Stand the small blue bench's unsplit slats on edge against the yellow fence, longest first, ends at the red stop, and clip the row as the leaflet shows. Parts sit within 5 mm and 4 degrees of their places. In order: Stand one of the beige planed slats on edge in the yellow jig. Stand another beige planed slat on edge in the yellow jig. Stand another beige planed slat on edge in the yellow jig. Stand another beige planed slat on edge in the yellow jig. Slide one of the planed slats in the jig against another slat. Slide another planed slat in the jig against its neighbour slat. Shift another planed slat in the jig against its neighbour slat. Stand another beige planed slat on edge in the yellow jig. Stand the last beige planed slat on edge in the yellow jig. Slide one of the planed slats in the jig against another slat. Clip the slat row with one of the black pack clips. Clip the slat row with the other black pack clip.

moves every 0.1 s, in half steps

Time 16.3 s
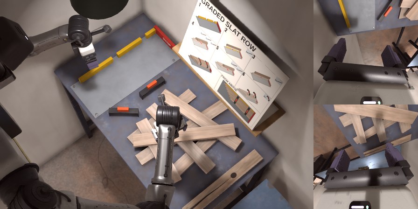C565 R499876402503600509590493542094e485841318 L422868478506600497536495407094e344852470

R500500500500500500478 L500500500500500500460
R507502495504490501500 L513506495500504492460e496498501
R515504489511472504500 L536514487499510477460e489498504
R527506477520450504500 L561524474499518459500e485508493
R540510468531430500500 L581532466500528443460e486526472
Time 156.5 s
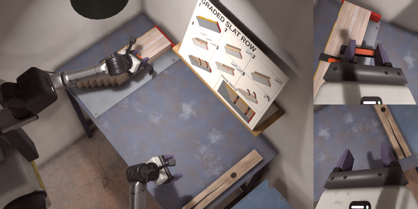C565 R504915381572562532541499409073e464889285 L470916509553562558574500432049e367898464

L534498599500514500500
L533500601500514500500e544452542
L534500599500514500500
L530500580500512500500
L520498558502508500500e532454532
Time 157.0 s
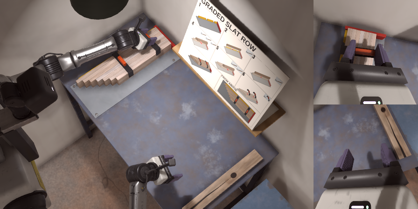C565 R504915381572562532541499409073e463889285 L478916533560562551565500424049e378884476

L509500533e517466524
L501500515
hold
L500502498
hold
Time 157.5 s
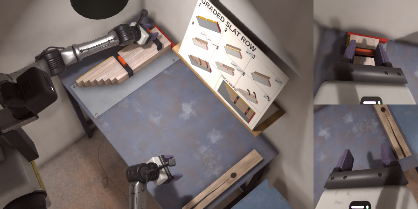C565 R504915381572562532541499409073e463889285 L480916540561561550563500423049e380880479

L502502500500502500500
L502504500
L500508498e498494508
L502512498500502498500e496492509
L502516500
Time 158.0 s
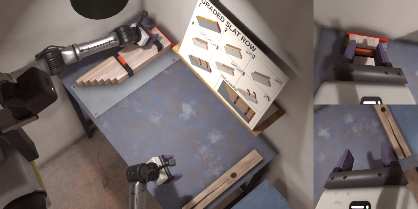C565 R504915381572562532541499409073e464889285 L481917539562561549562500422049e380879480

L500518500
L500522498
L500524500
L500526500e508494502
L500528500e507492504
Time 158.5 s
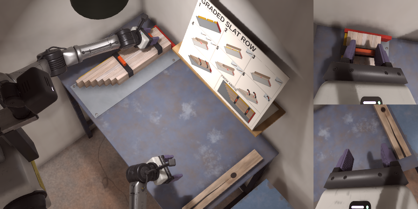C565 R504915381572562532541499409073e464889285 L481924539562561549562500421049e382879479

L500528502e509498498
L500526500e511502494
L500518500e510502494
L500512500e507502495
L500508500e505502497
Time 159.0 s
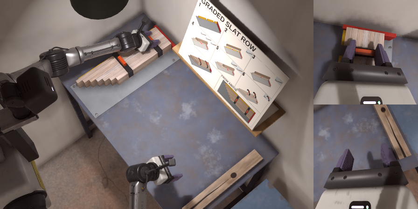C565 R505915381572562532541499409073e464889285 L481930539562561549562500421049e384878478

L498508500498502500500e502502498
Le502502498
hold
hold
L498508500500500500523
L498506500
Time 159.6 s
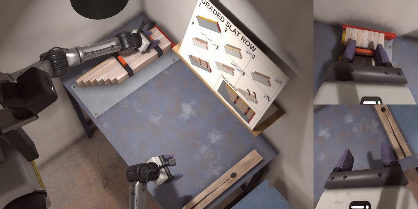C565 R505915381572562532541499409073e463889285 L481930540562561549562500421049e384879477

L498504500
hold
L502496500
L500494500
L498490500
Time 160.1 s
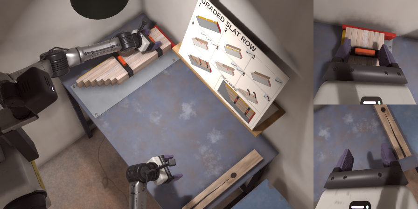C565 R505915381572562532541499409073e464889285 L481930539562561549561500421072e384879478

L497482497
L499466485
L502452470
L507446448
L513440429
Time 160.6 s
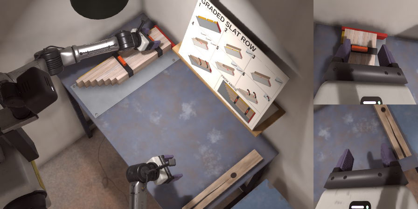C565 R504915381572562532541499409073e464889285 L481919533562561549561500421072e378880480

L518440418
L520444418
L516458436
L509472459
L504486480
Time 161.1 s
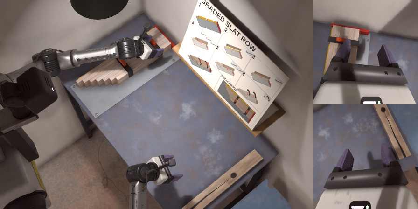C565 R505915381572562532541499409073e464889285 L485906515562561549562500421072e376882479

hold
hold
hold
hold
hold
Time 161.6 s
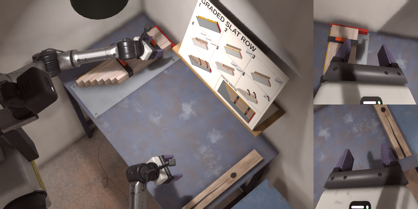C565 R504915381572562532541499409073e464889285 L485906514562561549561500421072e376882479

hold
hold
hold
hold
hold
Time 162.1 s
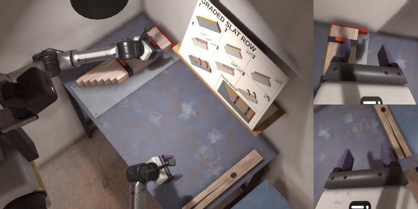C565 R504915381572562532541499409073e464889285 L485906514562561549561500421072e376882479

done
